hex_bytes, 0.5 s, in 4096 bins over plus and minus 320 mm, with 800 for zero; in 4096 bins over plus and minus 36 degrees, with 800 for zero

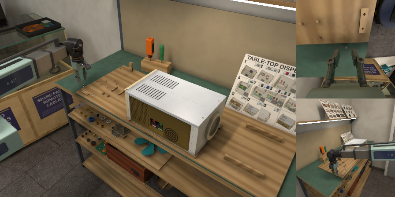R -417 774 1241, 0 100 0, -64 0 -77, 35. Base. Camera 829, -1 60 80, 100 2 0

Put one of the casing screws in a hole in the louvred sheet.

7F180286C800800800A2A800800800
